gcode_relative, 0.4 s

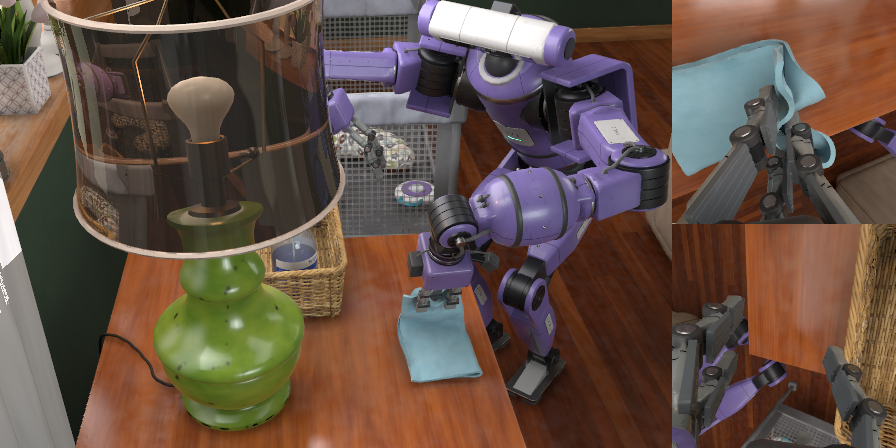R 599 -62 883, -21 40 -89, 49 -75 -45, 80. L 665 180 727, -25 -26 -93, -62 -70 37, 2. Camera 1663 843 1652, -63 -57 -54, -66 75 -2

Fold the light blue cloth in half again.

T1 G91 G1 X0.0 Y0.1 Z0.0
T2 G91 G1 X33.0 Y34.4 Z-27.7 A-7.8 B7.1 C-0.5 S4.0
